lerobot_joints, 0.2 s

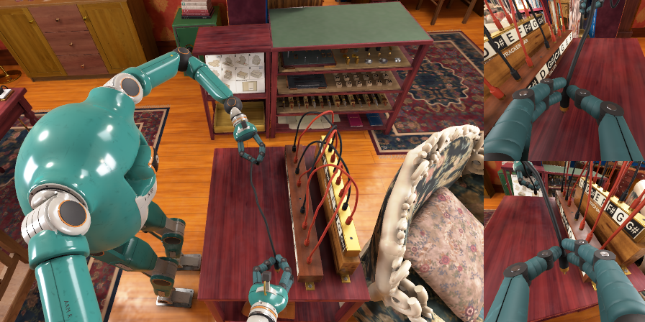R joints 47 72 -33 85 141 -58 -1, 538 -250 136, 24 88 -41, 97 -19 17, 3, tips 0 -13 145, 12 4 147, -12 11 146. L joints 52 79 -56 112 144 -18 2, 489 145 105, 38 -84 -39, -93 -33 -18, 3, tips 0 12 145, 12 -6 147, -12 -10 146. Torso joints 450. Base. Camera 500 -535 888, -6 65 -76, 100 2 -6
{"right_j1.pos": 46.6, "right_j2.pos": 72.1, "right_j3.pos": -32.9, "right_j4.pos": 84.7, "right_j5.pos": 140.7, "right_j6.pos": -58.0, "right_j7.pos": -0.8, "right_grip.pos": 2, "right_thumb_x.pos": 0.0, "right_thumb_y.pos": -12.5, "right_thumb_z.pos": 144.9, "right_index_x.pos": 11.5, "right_index_y.pos": 4.5, "right_index_z.pos": 146.8, "right_middle_x.pos": -11.5, "right_middle_y.pos": 10.6, "right_middle_z.pos": 146.4, "left_j1.pos": 52.2, "left_j2.pos": 78.6, "left_j3.pos": -56.4, "left_j4.pos": 112.2, "left_j5.pos": 144.1, "left_j6.pos": -18.2, "left_j7.pos": 2.0, "left_grip.pos": 2, "left_thumb_x.pos": 0.0, "left_thumb_y.pos": 11.6, "left_thumb_z.pos": 145.2, "left_index_x.pos": 11.5, "left_index_y.pos": -5.5, "left_index_z.pos": 147.0, "left_middle_x.pos": -11.5, "left_middle_y.pos": -10.4, "left_middle_z.pos": 145.8, "t1.pos": 449.7, "forward.pos": 0.0, "left.pos": 0.0, "turn_left.pos": 0.0}

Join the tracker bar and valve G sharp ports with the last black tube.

{"right_j1.pos": 44.5, "right_j2.pos": 65.0, "right_j3.pos": -23.6, "right_j4.pos": 76.1, "right_j5.pos": 142.3, "right_j6.pos": -59.2, "right_j7.pos": -0.5, "right_grip.pos": 0, "right_thumb_x.pos": 0.0, "right_thumb_y.pos": 1.5, "right_thumb_z.pos": 138.9, "right_index_x.pos": 11.5, "right_index_y.pos": -7.5, "right_index_z.pos": 140.8, "right_middle_x.pos": -11.5, "right_middle_y.pos": -0.4, "right_middle_z.pos": 141.4, "left_j1.pos": 44.5, "left_j2.pos": 68.9, "left_j3.pos": -48.6, "left_j4.pos": 112.6, "left_j5.pos": 138.5, "left_j6.pos": -6.3, "left_j7.pos": 6.4, "left_grip.pos": 0, "left_thumb_x.pos": 0.0, "left_thumb_y.pos": -9.4, "left_thumb_z.pos": 134.2, "left_index_x.pos": 11.5, "left_index_y.pos": 12.5, "left_index_z.pos": 138.0, "left_middle_x.pos": -11.5, "left_middle_y.pos": 4.6, "left_middle_z.pos": 138.8, "t1.pos": 449.5, "forward.pos": 0.1, "left.pos": 0.1, "turn_left.pos": 0.0}
